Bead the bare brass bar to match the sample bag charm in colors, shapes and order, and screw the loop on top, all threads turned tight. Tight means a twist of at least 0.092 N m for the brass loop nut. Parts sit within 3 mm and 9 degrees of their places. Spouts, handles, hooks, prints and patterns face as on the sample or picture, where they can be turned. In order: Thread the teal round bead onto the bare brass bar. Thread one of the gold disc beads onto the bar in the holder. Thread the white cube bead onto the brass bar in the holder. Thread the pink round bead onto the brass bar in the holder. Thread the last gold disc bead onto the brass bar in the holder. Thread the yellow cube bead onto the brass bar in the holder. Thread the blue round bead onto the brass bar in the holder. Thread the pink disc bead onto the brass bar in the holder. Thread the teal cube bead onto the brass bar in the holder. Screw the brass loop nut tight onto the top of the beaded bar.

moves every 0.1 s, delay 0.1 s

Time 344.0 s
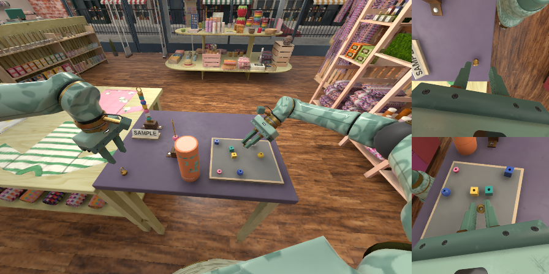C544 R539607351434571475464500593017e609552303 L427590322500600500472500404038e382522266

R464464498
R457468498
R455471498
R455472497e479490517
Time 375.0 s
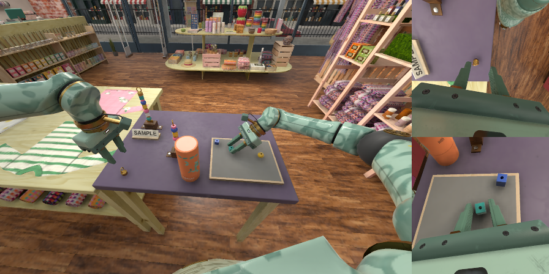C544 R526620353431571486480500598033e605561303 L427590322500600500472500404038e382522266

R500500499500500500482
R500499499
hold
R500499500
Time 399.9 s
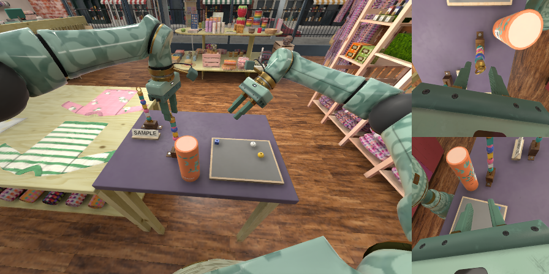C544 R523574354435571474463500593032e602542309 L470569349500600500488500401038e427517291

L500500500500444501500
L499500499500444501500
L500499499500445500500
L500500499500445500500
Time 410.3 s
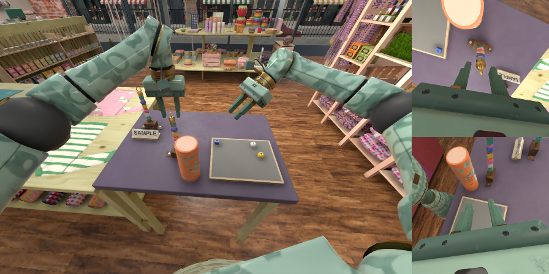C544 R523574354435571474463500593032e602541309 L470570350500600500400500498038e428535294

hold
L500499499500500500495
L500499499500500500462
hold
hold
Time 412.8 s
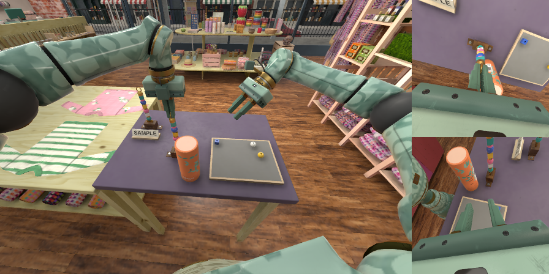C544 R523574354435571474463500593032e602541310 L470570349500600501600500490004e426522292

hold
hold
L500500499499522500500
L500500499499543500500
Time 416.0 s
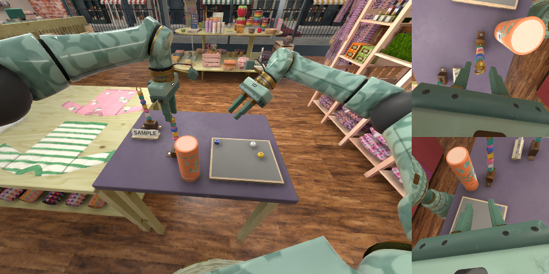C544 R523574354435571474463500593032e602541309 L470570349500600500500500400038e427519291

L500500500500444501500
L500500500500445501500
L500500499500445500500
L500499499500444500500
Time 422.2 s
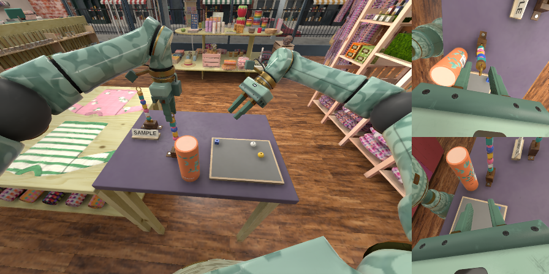C544 R523574354435571474463500593032e602541309 L470570349500600500511500599036e426527293

L500478500
R494501498500501500500 L494468495500500500505
R484503496500502500500 L484466486
R471506494500506500500 L473474477500500499504
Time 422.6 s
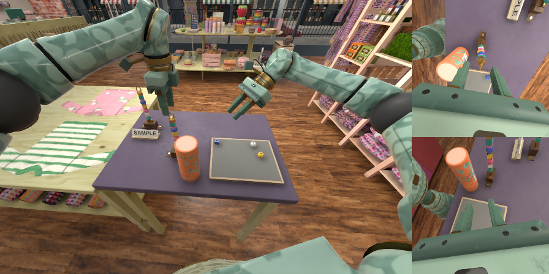C544 R520574353434571475465500593032e601541310 L467559347499600500511500599044e423521291

R458509493500511500500 L463485471
R450512492500515500500 L457494467499499500505
R447512492500517501500 L457497465
R448511493500518501500 L458497465499500500504
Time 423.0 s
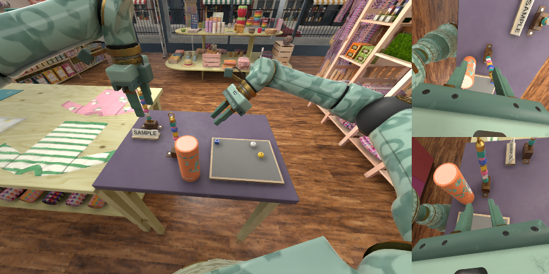C544 R501579350431571488483500599032e597545312 L451555334500600501511499599053e403519283

R448508494500517501500 L459497465e457504472
R454505496500513500500 L463497469499500500503e464504473
R463503498500508500500 L469498475e472502476
R477501500 L480498484e482501483
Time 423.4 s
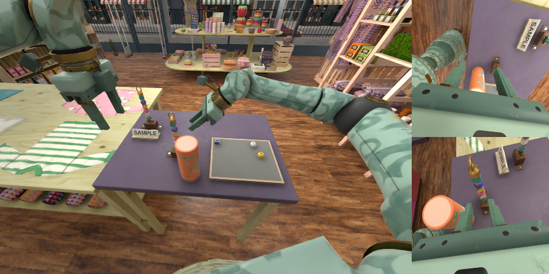C544 R482582348430571501501500600032e587547317 L436554322500600500511499599060e388521271

R491500500 L492499492
R499500501500501500500
hold
hold
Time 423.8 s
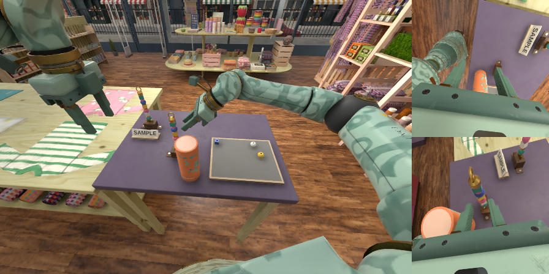C544 R479582348430571502503500600032e584547318 L433554320500600500511500599060e386521269

R490500500
R482500500500500500497
R479500500500501500500
R483500500
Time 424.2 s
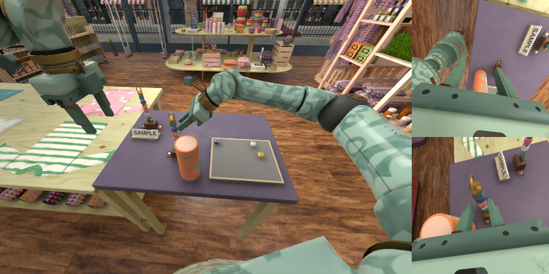C544 R473582349430571502503500600029e579547320 L433554320500600500511500599060e386521269

R490500499
R497499500
hold
R500499500500500501486
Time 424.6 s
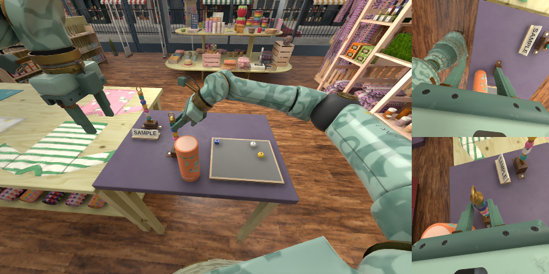C544 R471582349430571503504500600029e576547320 L433554320500600500511500599060e386521270

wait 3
R500500499500500500495
hold
hold
R500500499500495500500
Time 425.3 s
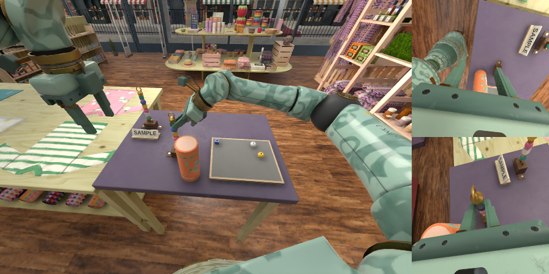C544 R471582349429571503504500600019e577547320 L433554320500600500511500599060e386521270

R500500500500490500500
R500500500500486500500
R500500500500484500500
R500500500501484500500
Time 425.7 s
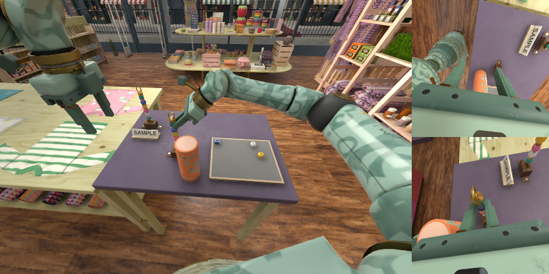C544 R471582349430571492488500599019e573547321 L433554320500600500511500599060e386521270

R500500500500484500500
R500500500500486500500
R500500499501489500500
R500500499501493500500
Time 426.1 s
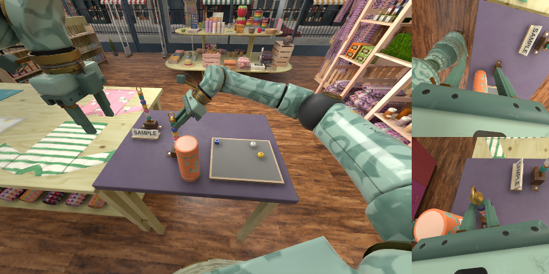C544 R471582349433571477468500595019e568547322 L433554320500600500511500599060e386521269

hold
hold
hold
hold
L503509504501506502497
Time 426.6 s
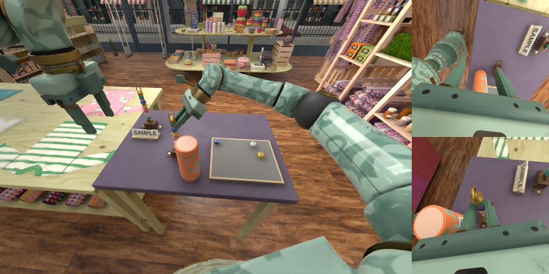C544 R471582349434571475464500593019e567547322 L433554320500600500511500599060e386521270

L507517508501513505495
L510520510502523509500
L510519511505531512500
L509518510507536512500
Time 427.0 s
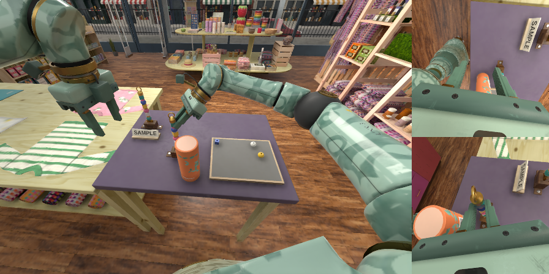C544 R471582349434571474464500593019e567547322 L436561324491600503535500594055e390521273

L509516508508537512496
L509516508510537511500
L510516509512537509500
L509516508513537507500
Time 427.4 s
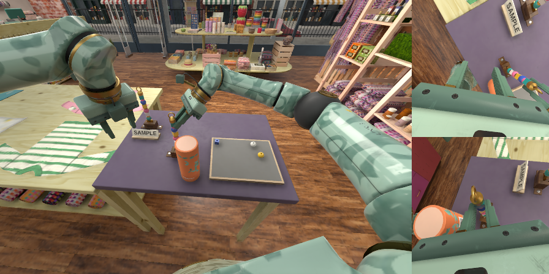C544 R471582349434571475464500593019e567547322 L440568328481595524578500562051e390522274

L509515507513537506496
L509516506514536504500
L510516506515536502500
L510515506515537499500
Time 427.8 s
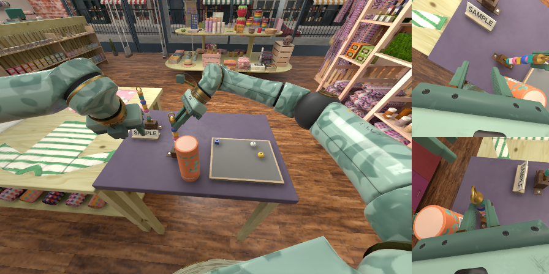C544 R471582349434571475464500593019e567547322 L444575331493586550599500513047e382530268

L510515506515537497495
L511515506515537495500
L511514506514537494500
L512514507513537492500
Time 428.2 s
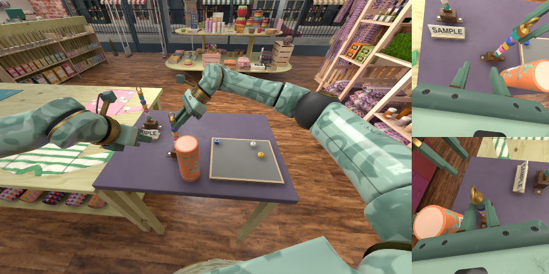C544 R471582349434571475464500593019e567547322 L449582334527574562591500460042e374542257

L513514509512535490494
L518516515509529490500
L523517520507521492497
L525514520504511495500
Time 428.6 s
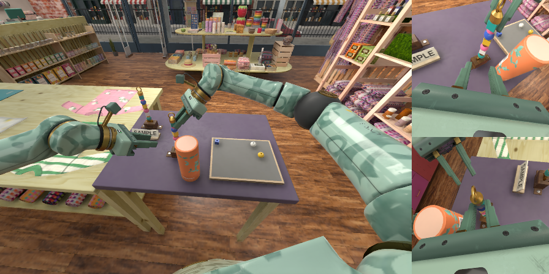C544 R471582349434571475464500593019e567547322 L456588339562560550563500422033e375551258

L521510515e515506520
L512505508e509500512
R500500499500500500500 L504501503
hold
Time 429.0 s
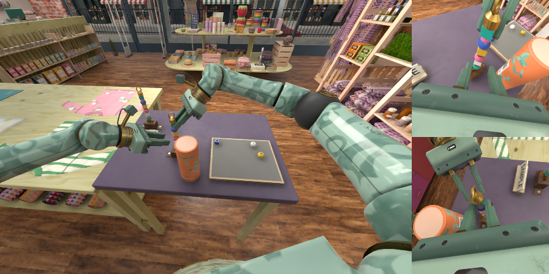C544 R471582349434571474464500593019e566547322 L463592344567557548558500419033e379553263

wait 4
L500499500
hold
hold
hold
L508499506500501500500
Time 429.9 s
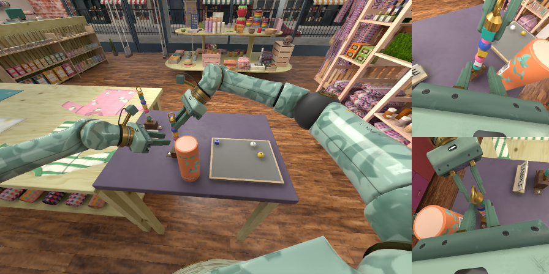C544 R471582349434571474464500593019e567547322 L463592344567557548558500419033e379553263

L516499512500502500497
L519498513
L515498511
L508499506
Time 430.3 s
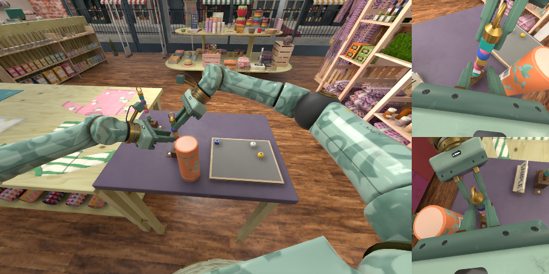C544 R471582349434571474464500593019e566547322 L469592348568557546557500418030e384553269

hold
hold
L500499499500501500485
hold
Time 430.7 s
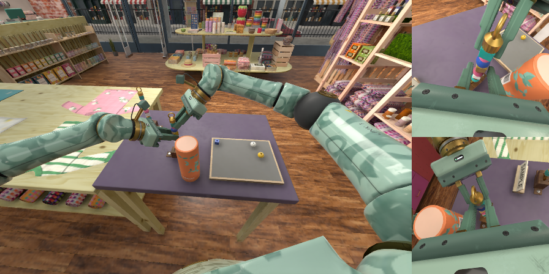C544 R471582349434571474464500593019e567547322 L470592350568557546557500418024e385553270

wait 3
L501500500500500500495
hold
hold
L500500500500503501500
L500501500500508501500
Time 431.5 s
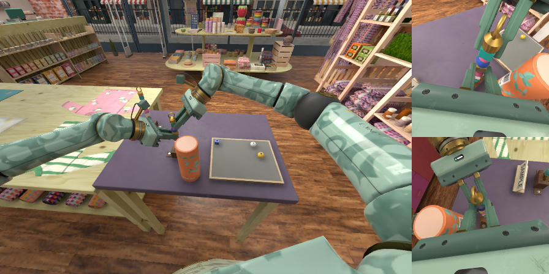C544 R471582349434571475464500593019e567547322 L470592350568558545555500417019e385553270

L500501500500513500500
L500501500500515500500
L500500500500515500500
L501500500500512500500
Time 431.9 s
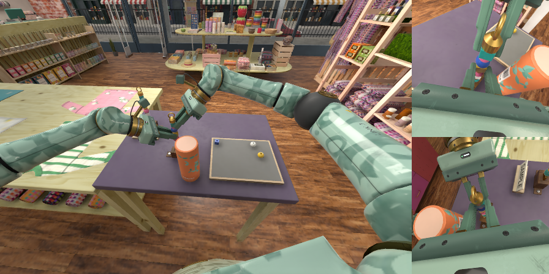C544 R471582349434571475464500593019e567547322 L470592350576557530537500407019e388556272

hold
L501500500500502500500
hold
hold
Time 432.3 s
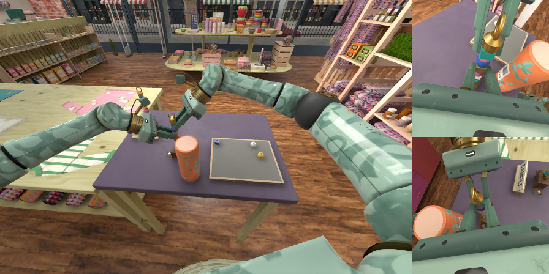C544 R471582349434571475464500593019e567547322 L470592350578557526532500405019e390556273

L501500500500500500512
hold
hold
hold
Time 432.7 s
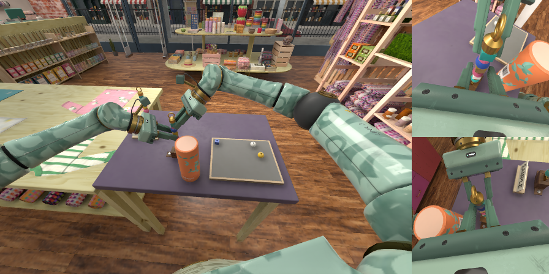C544 R470582349434570474464500593019e567547322 L470592350578557526532500405031e390556273

L498499499
L490499497
L482498494500501500500
L480488493500502500500
L483476493500503500500
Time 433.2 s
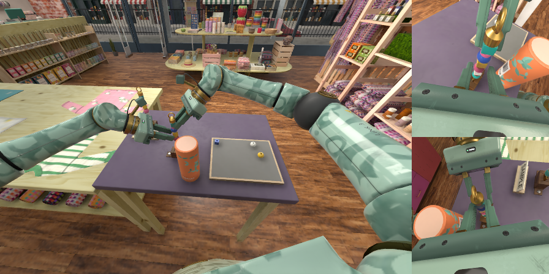C544 R471582349434570474464500593019e567547322 L465591348578557525531500405031e386555270

L491467496500503500500
L498464499500503500500
L502463500500504500500
L505464501500504500500
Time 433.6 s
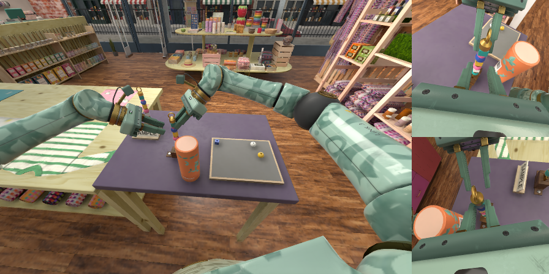C544 R471583349434570474464500593019e567547322 L462578347579557522527500404031e385548271

L515473504500503500500
L525484507500503500497
L527493508
L521498507
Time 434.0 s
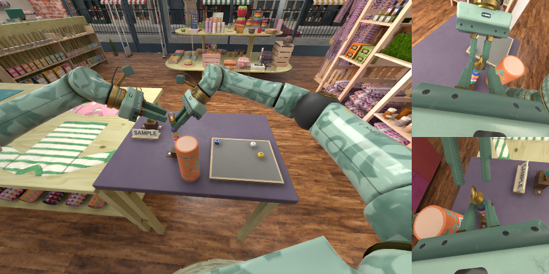C544 R471583349434571474464500593019e567547322 L469568349580558518522500402028e391544277

L511500503
hold
hold
hold
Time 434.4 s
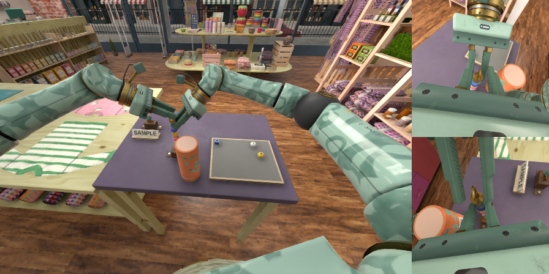C544 R471582349434570474464500593019e567547322 L473568350580557518522500402028e392544278

L500499500500500500472
hold
hold
hold
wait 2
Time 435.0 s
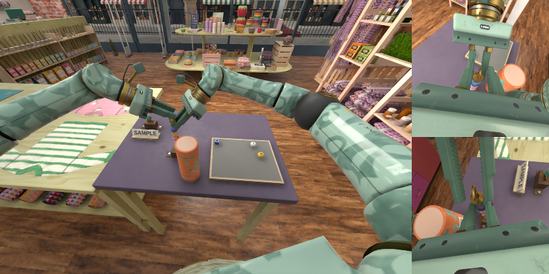C544 R471582349434570474464500593019e567547322 L473568350580557518522500402004e392544278

hold
hold
L501500500500501500500
L501500499500505500500
L501500499500510500500
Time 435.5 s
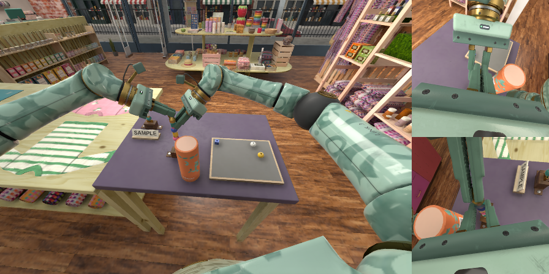C544 R471583349434570474464500593019e567547322 L473568350580558517521500402004e393544279

L500500499500514500500
L500500498500515500500
L500500498500515500500
L501500498500513500500
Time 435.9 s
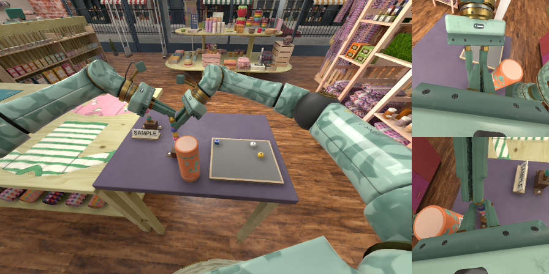C544 R470582349434570474464500593019e567547322 L473568350582557501501500400004e400543283

L501500499500511500500
L500500499501508500500
L500500499501504500500
hold
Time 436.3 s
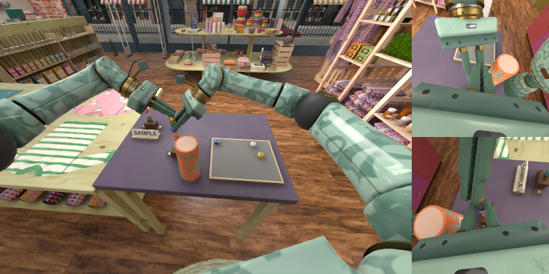C544 R470582349434570474464500593019e567547322 L473568349581557489487500401004e405541286

hold
L500500500500503500500
L500500500500506500500
L501500499500506500500
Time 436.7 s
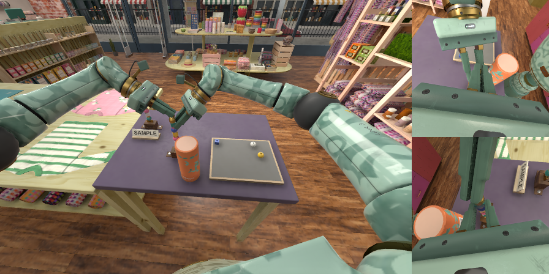C544 R471583349434570474464500593019e567547322 L473568349581557487483500401004e408541288

L501499499500505500500
hold
hold
hold
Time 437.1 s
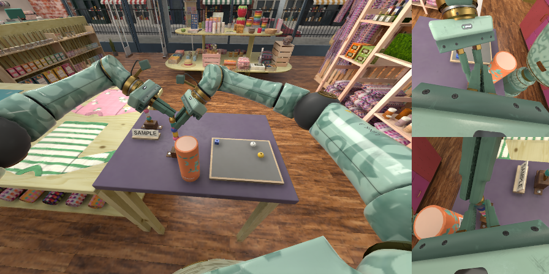C544 R471582349434570474464500593019e567547322 L473568349580557482478500402004e410540289

L500499499500500500524
hold
hold
L500500500
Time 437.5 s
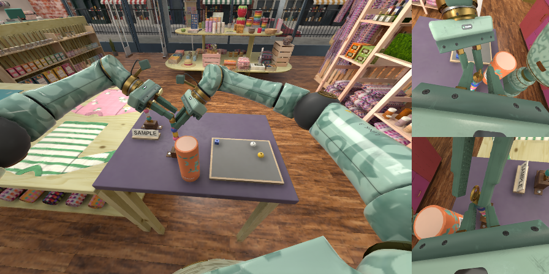C544 R471583349434570474464500593019e567547322 L473567349580557482478500402028e410540289

hold
hold
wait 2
L500500500500493500500
L501501501500484500500
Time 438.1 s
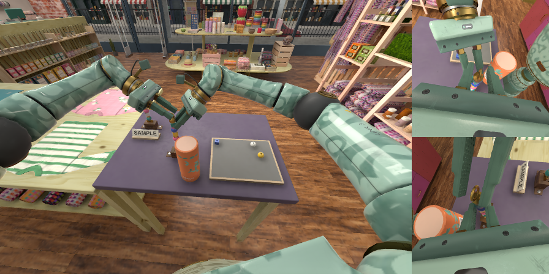C544 R471583349434570474464500593019e567547322 L473568349580557483479500402028e408541288

L500500501500475500500
L499499502500469500500e458506474
L499499503500465500500
L499499503500463500500
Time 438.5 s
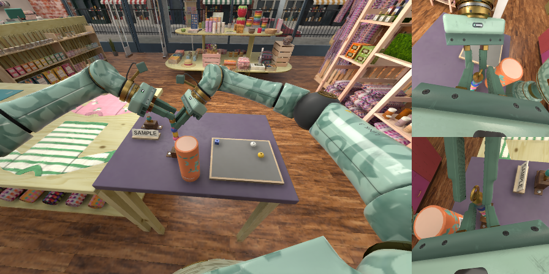C544 R471582349434570474464500593019e567547322 L473568350580558513516500401028e392543278

L499498503500464500500
L499498501500467499500e486485487
L500499500500474499500e493493493
L500499501500482499472
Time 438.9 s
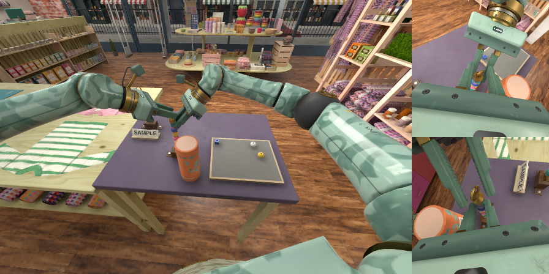C544 R471583349434570474464500593019e567547322 L472568351564558550561501421028e385538272

L499499502500490499500
hold
hold
L500500499
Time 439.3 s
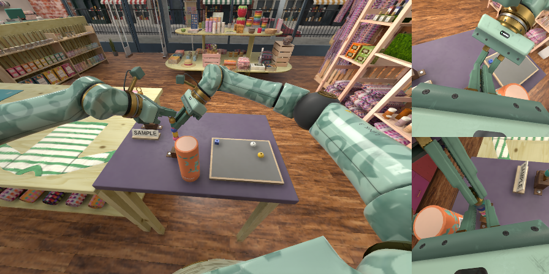C544 R471583349434570474464500593019e567547322 L472568352558557558571500429004e385538272

L501500499499504500500
L501500498499509500500
L501500498500514500500
L501500498500517500500
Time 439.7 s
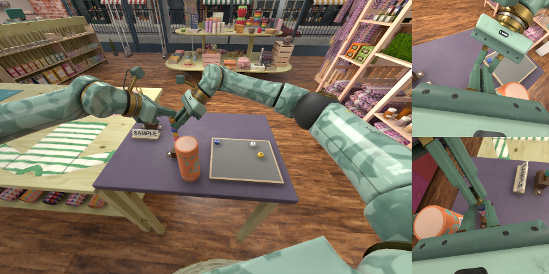C544 R470583349434570474464500593019e567547322 L472568352563557553564500423004e386539272

L501500498500518500500
L501500498500516500500
L501499499500511500500
hold
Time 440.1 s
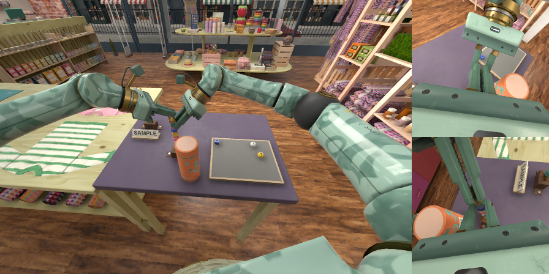C544 R470583349434570474464500593019e567547322 L473568351574557536544500410004e388542274

hold
hold
L500499499500505500500
L500499499500510500500
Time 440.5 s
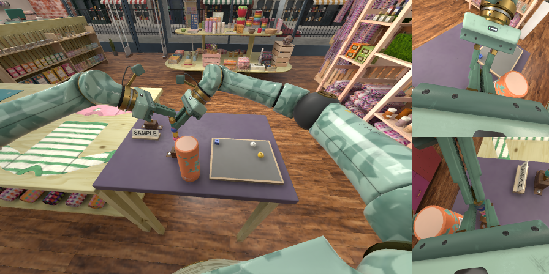C544 R471583349434570474464500593019e567547322 L473568351574558534542500409004e388543275

L500500498500514500500
L500500498500517500500
L500500498500517500500
L500500498501514500500
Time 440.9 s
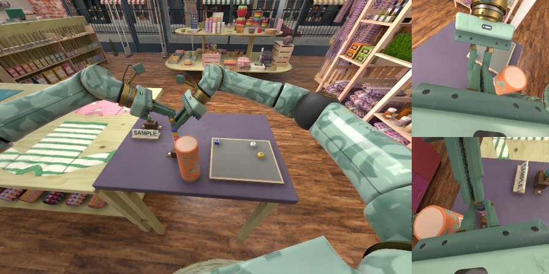C544 R470583349434571474464500593019e567547322 L473568350580557517521500402004e394544279

L500499499501508500500
L500499499500503500500
hold
hold
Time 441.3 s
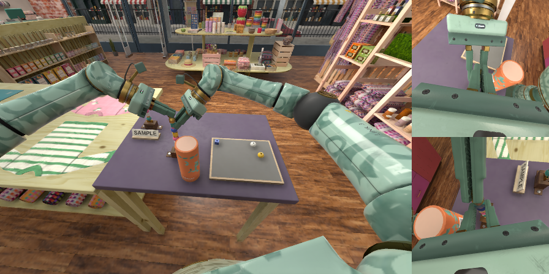C544 R470583349434571474464500593019e566547322 L473568350581557509511500401004e396544280

L500499499500505500500
L500499499500510500500
L500500499500515500500
L500500498500517500500
